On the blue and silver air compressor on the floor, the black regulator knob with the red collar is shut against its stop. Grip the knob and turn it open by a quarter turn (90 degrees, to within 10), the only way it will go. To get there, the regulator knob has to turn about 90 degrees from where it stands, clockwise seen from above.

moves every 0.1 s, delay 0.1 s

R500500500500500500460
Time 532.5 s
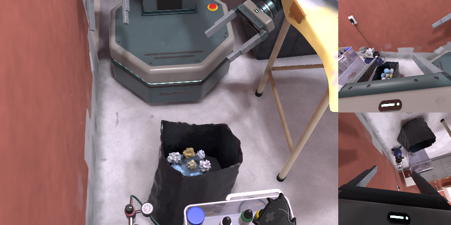C557 R447734494506551414591462484128e417653617 L539723459420541455457512589128e578687572

R503501496500502497460 L497502499
R507503489499505493460 L493507496
R513504480498510488478 L486511493
R516506472497514484500 L481515490500501500500
R519506463498517479500 L476517488
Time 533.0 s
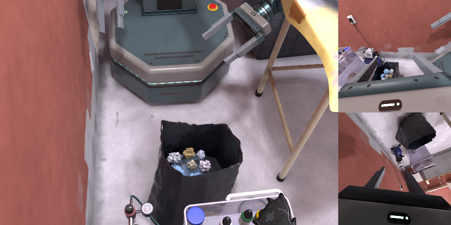C557 R451736488504549413584451476070e426658615 L535726457420541456457512589128e576688570

R519505456498518475500 L473517486501502500500
R518503450498519473500 L470514485501502499500
R517501446499519472500 L469510484501503499500
R515498442500518472500 L468507484501504499500
R513495440501517472500 L469503484502504499500
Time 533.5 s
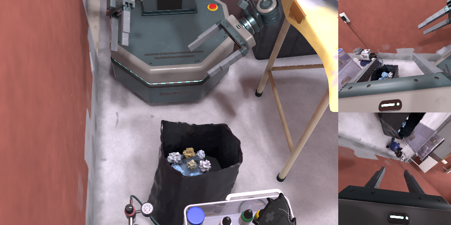C557 R459737466498546411548423458070e438672600 L522732450418541459461512591128e570690561

R511491440501515472500 L469499484502505499500
R509488440502514473500 L470495484502505499500
R508486441503513475500 L472492484502505499500
R507483441504512476500 L472490485502505499500
R506481441504511477500 L473487484502506499500
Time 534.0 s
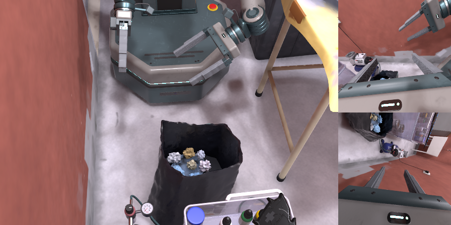C557 R464731437498551414500414449070e438684577 L507730442416544468469509595128e565691549

R505479442504510477500 L474485484502506499500
R505477443504510478500 L475483483502507499500
R504474444505509479500 L476482483502507499500
R504472445506509480500 L477480482501507499500
R504470446506508481500 L478478482502506499500
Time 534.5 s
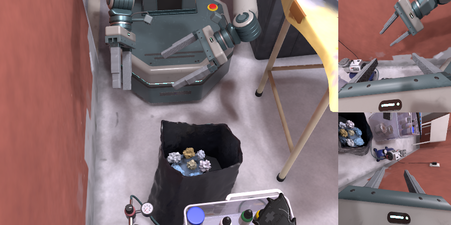C557 R466721411503558418465424445070e439690550 L497722434414546478479506597128e562690535

R504469447506508481500 L478477481502506499500
R504467448507507482500 L479477481502507499500
R504465449507507482500 L480476481502507499500
R504463451508507483500e517490434 L480475480501507498500
R504462452508507483500 L481474480501506498500
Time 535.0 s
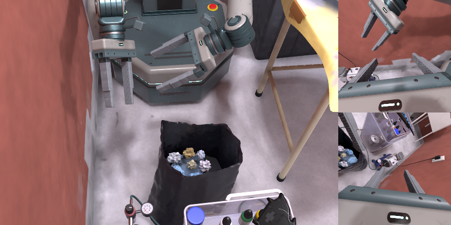C557 R468707388511564424440444443070e444689522 L487712425413548488489504599128e559686518

R505460454508506484500 L482473480501507498500
R505458455509506485500 L483474481502506499500
R506456457509506485500 L484474481502506499500
R506457460509506486500 L486476483502506499500
R506460466508505488500 L489479485501505499500
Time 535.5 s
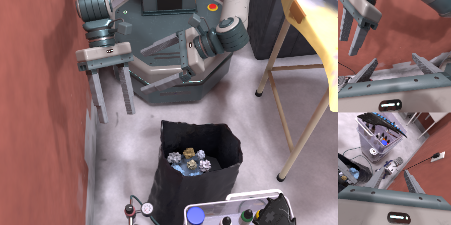C557 R470691370519570431425466444070e451679493 L481703417413550497498501600128e556679502

R505466473507504490500 L491484489500504499500
R504473481506503493500 L494489493
R502482489504503496500e508485478 L497493496
R501490495 L499496498500500500500
R500496499500501499500
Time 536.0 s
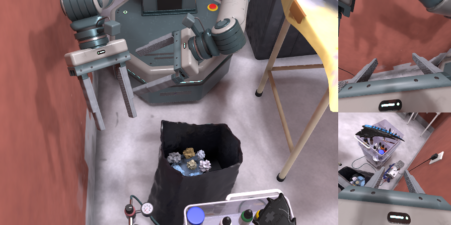C557 R471680361524573436419478445070e454671479 L478698413414550501501501600128e554676495

R500498500 L500499501
hold
hold
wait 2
R501498502 L501498502
hold
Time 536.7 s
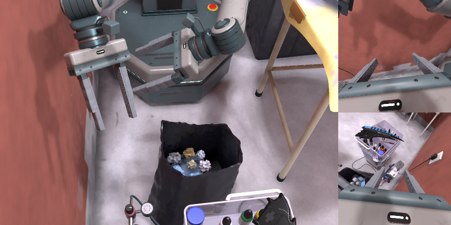C557 R471680361524573436419478445070e454671479 L478698414414550501501500600128e554676496

hold
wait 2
R500500501 L500500500
R500502501e500502498 L500502500e497502498
R500506501e500506498 L500506501e497506498
R500511500e500511498 L500511501e498512498
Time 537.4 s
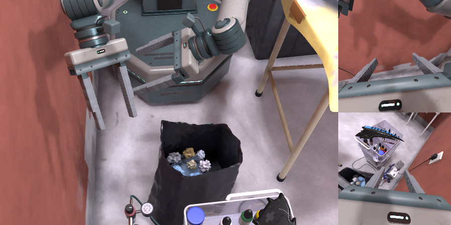C557 R472680361524573436419478445070e454672479 L478698414414550501501501600128e554677496

R500515500e500515498 L500515501e499516498
R500519500e500520498 L500519501e500520498
R500522501e500523499 L501523501e500523498
R500526501e500525500 L501527501e500524498
R501530501e500526501 L501530500e500524499
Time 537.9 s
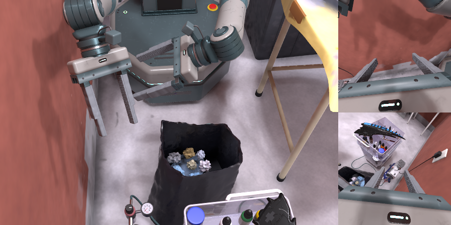C557 R471689361524573436419478445070e454681479 L478707414414550501501500600128e554686496

R501528501e500525500 L500528500e500524498
R500527501e500525500 L500526501e500524498
R500524501e500524499 L500524501e500524498
R500524501e500524499 L500524501e500524498
R500524501e499524498 L500525501e499524498
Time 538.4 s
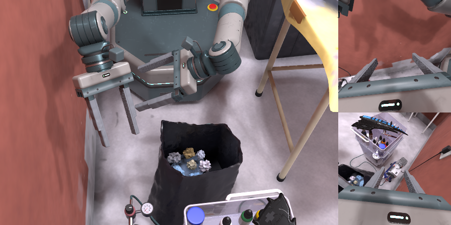C557 R471701361524573436419478445070e454692480 L478720414414550501501500600128e554697496

R500523501e500524498 L500523501e499524498
R500523501e500524498 L500524501e500524498
R500523501e500524498 L500523500e500524498
R501524500e500524499 L501525500e500524498
R500524500e500524499 L501524500e500524498
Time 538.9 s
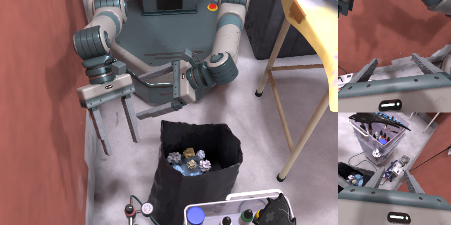C557 R471714361524573436419478445070e454703480 L478732414414550501501500600128e554708496

R500523501e500524498 L500523501e500524498
R500523501e500524498 L500523501e500524498
R501522501e500524498 L500523501e500524498
R500523501e500524498 L500523501e500524498
R500524501e500524499 L500524500e500524498
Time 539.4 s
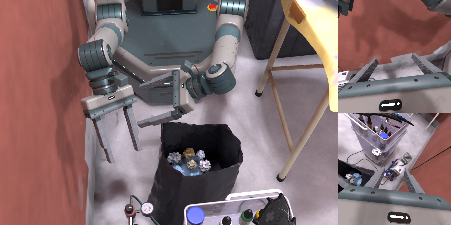C557 R472723361524573436419479445070e454714480 L478742414414550501501500600128e554719496

R500525501e500524499 L500524500e499524498
R500524500e500524499 L501524500e499524498
R500523500e500524498 L500523501e499524499
R500524500e500524499 L500524501e500524499
R501524501e500524499 L500524501e500524499
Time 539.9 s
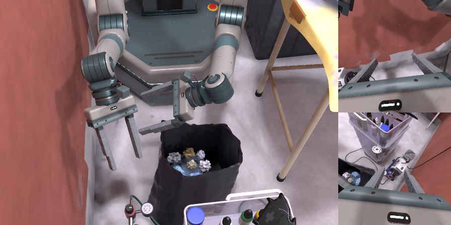C557 R471736361524573436419478445070e454725480 L478754414414550501501500600128e554730496

R501523501e500524499 L500523501e500524498
R500523501e500524499 L501524501e500524498
R500522501e500524498 L500523500e500524498
R500524501e499525499 L500525500e500524498
R500524500e500525499 L500524500e500524498
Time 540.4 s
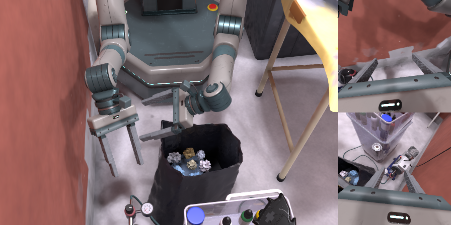C557 R471746361524573436419479445070e454736480 L478764414414550501501500600128e554741496

R500524500e500524499 L500524501e500524499
R500522500e500524499 L501522501e500524499
R500522501e500524499 L500522501e500524499
R500523501e500524499 L500524500e500524499
R500524501e500524499 L500524500e500524498
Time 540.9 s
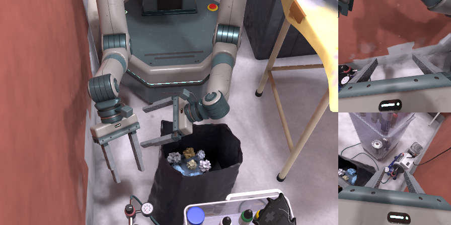C557 R471757361524573436419478445070e454747480 L478776414414550501501500600128e554752496

R500524500e500524499 L500524500e500524499
R500523500e500524499 L500523501e500524499
R500521500e500523498 L500521501e500524499
R500518501e500523497 L501518501e499524498
R501514501e500519497 L501514500e499520498
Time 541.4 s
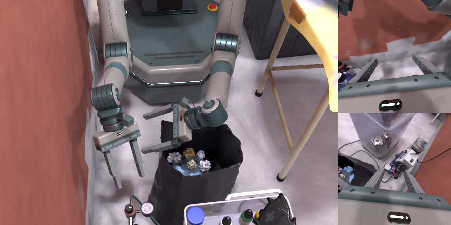C557 R471767361524573436419479445070e454758479 L478785414414550501501500600128e554763496

R501509501e500513498 L500510500e499513498
R500504500e500506499 Le500506498
hold
hold
hold
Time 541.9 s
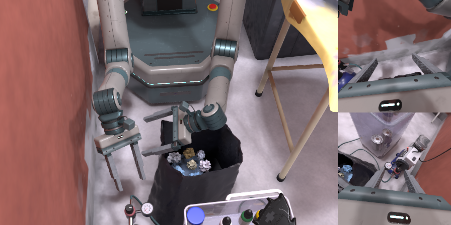C557 R471770361524573436419478445070e454761479 L478789414414550501501500600128e554766495

R498505494503499499500
R495511486508498498500
R493520475513496496500
R493527470517495496500
R496530472518496497500
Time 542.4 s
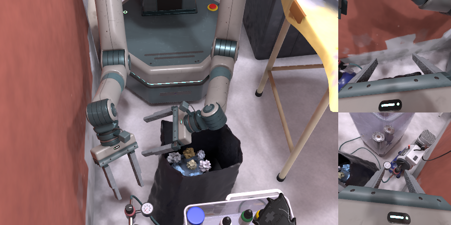C557 R470777354529580447421489440070e451753468 L478789414414550501501501600128e554766496

R500529478516497498500
R502525484511498500500
R503520489
R504514492
R503510495
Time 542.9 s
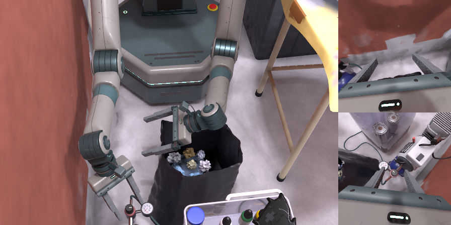C557 R470789346531587462423500436070e449740456 L478789414414551501501501600128e554767496

R502505498500500500500
hold
hold
hold
R500499500500500500460
R500499500500500500460
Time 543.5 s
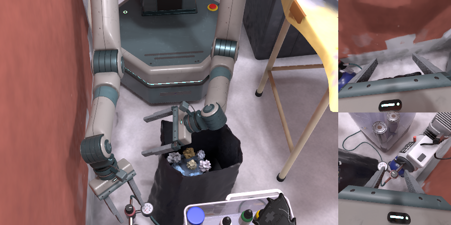C557 R471790346531587462423500436053e449740456 L478789414414550501501500600128e554767496

R500498500500500500460
R500498501500500500470
hold
R500498500
R500498500500503500500
R500498500500508500500
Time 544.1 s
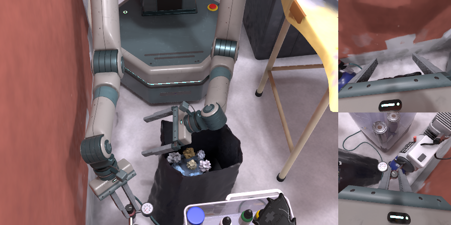C557 R471790346531587462423500436025e449740456 L478789414414550501501500600128e554766496

R499498500500513500500
R499498500500518500500
R499498500500521500500
R499498500500523500500
R499498500500523500500
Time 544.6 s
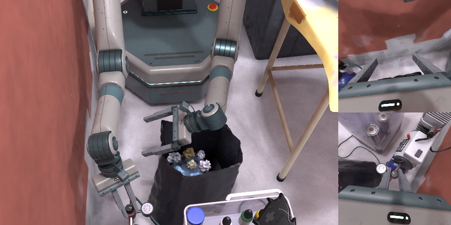C557 R470790345521587456410500457025e455744459 L478789414414550501501500600128e554766496

R499498500500523500500
R499498500500523500500
R499498501500523500500
R500498501500523500500
R500498501500523500500
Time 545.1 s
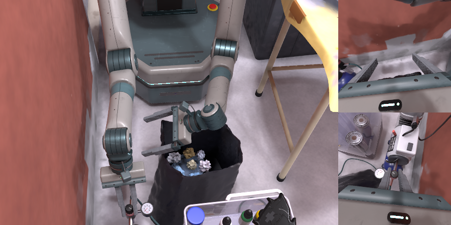C557 R469790345504587451400500491025e462745462 L478789414414550501501500600128e554767496

R500498501500523500500
R500498501500523500500
R500498502500523500500
R501498502500523500500
R501498502500523500500
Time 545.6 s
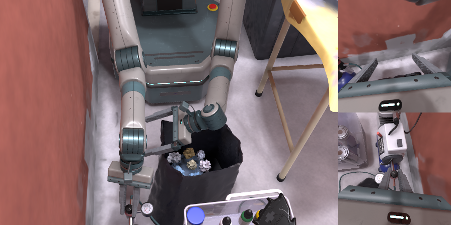C557 R468790345485587453405500530025e469741461 L478789414414550501501500600128e554767496

R501498502500522500500
R502498502500522500500
R502498502500523500500
R502498502500523500500
R502498502500523500500
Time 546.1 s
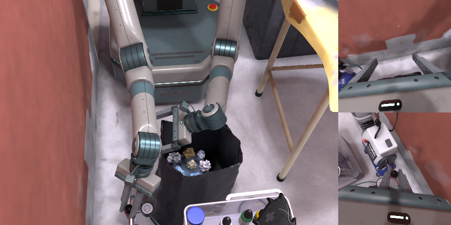C557 R467790346469587461421500562025e474733456 L478789414414550501501501600128e554766496

R503498502500520500500
R503499502500516500500
R504499501500511499500
R504499501
hold
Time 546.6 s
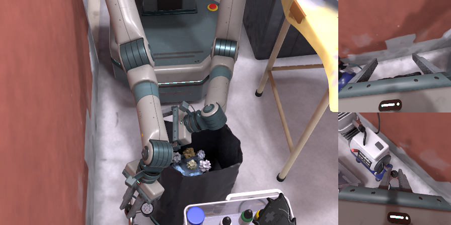C557 R466790346460586469438500579025e474722450 L478789414414550501501501600128e554766496

hold
R505498500501500499540
R505497500501499499540
R504496501501499499536
R501496503
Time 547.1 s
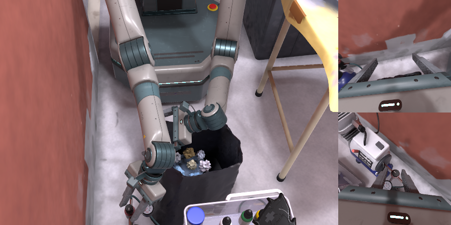C557 R468789345461587469438500578065e475720449 L479789414414550501501500600128e554766496

R501490505500500500500
R504481506
R508467509
R513457511 L501499500
R515450512e512501505
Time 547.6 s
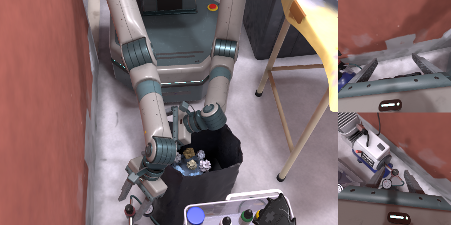C557 R470782348461587469438500578069e479724452 L478789414414550501501500600128e554766496

R514449511e509496501
R511458509
R508468507
R504481504
hold
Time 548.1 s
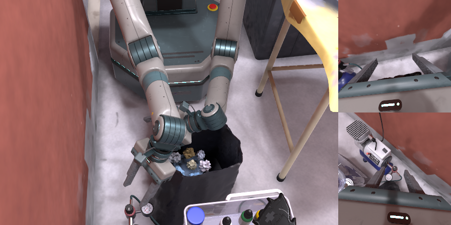C557 R475763352461587469438500578069e482723453 L478789414414550501501500600128e554767496

R500497501
hold
hold
hold
hold
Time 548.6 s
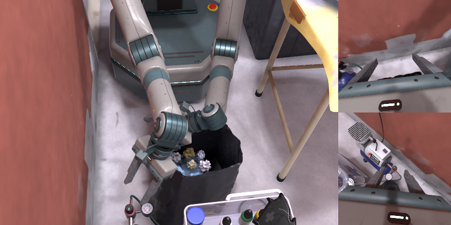C557 R475762352461587469438500578069e482723453 L478789414414550501501501600128e554767496

hold
hold
hold
hold
hold
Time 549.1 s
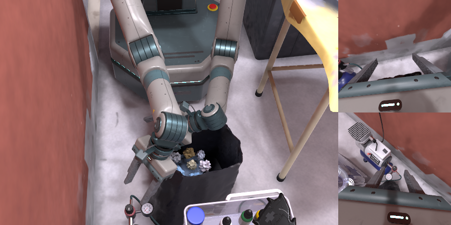C557 R475762352461587469438500578069e482723453 L478789414414550501501501600128e554767496

done
